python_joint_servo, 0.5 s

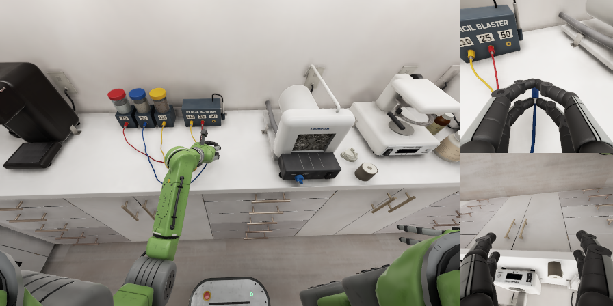R joints 81 -4 42 89 149 144 -30, 251 -619 79, 44 -16 -88, 11 99 -13, 126, tips 18 -74 147, 18 74 147, -18 74 147, -18 -74 147. L joints -10 -15 47 83 34 -74 96, 623 51 74, 72 -33 -61, -42 -91 0, 0, tips 18 2 146, 18 -7 147, -18 -10 147, -18 7 147. Torso joints 747. Base. Camera 107 -4 678, 63 -2 -78, -3 -100 0
right.servo_j([1.412, -0.070, 0.740, 1.553, 2.602, 2.507, -0.527])
right.gripper.move(0.126)
right.move_thumb(0.018, -0.074, 0.147)
right.move_index(0.018, 0.074, 0.147)
right.move_middle(-0.018, 0.074, 0.147)
right.move_ring(-0.018, -0.074, 0.147)
left.servo_j([-0.169, -0.266, 0.815, 1.441, 0.596, -1.299, 1.671])
left.gripper.move(0.000)
left.move_thumb(0.018, 0.002, 0.146)
left.move_index(0.018, -0.007, 0.147)
left.move_middle(-0.018, -0.010, 0.147)
left.move_ring(-0.018, 0.007, 0.147)
torso.move(0.747)
base.move(0.000, 0.000, 0.000)

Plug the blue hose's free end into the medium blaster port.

right.servo_j([1.415, -0.072, 0.750, 1.551, 2.593, 2.523, -0.537])
left.servo_j([-0.248, 0.154, 0.696, 1.041, 0.185, -1.149, 2.045])
left.move_thumb(0.018, -0.030, 0.123)
left.move_index(0.018, 0.038, 0.110)
left.move_middle(-0.018, 0.033, 0.113)
left.move_ring(-0.018, -0.036, 0.111)
torso.move(0.743)
